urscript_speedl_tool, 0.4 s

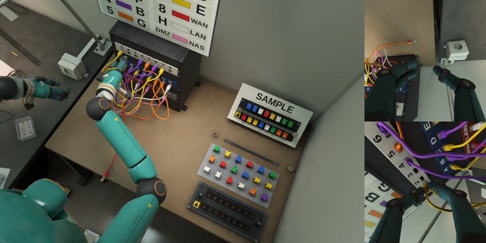R -187 871 649, 17 26 95, -59 80 -12, 13, tips 0 -8 145, 12 10 145, -12 33 146. L -421 974 600, 38 78 50, -79 -1 62, 31, tips 0 25 145, 12 -24 147, -12 -24 146. Base. Camera 1171, 3 90 43, 100 -3 0

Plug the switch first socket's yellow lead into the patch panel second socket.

speedl(in_tool([0.000, -0.003, 0.010, 0.00, 0.00, 0.00]), a=5) # right
rq_move(255) # right
set_thumb([0.000, 0.000, 0.000]) # right
set_index([0.000, 0.000, 0.000]) # right
set_middle([0.000, 0.000, 0.000]) # right
speedl(in_tool([-0.001, 0.000, 0.000, 0.00, 0.00, 0.00]), a=5) # left
rq_move(192) # left
set_thumb([0.000, 0.000, 0.000]) # left
set_index([0.000, 0.000, 0.000]) # left
set_middle([0.000, 0.000, 0.000]) # left
set_base([0.000, 0.000, 0.000])
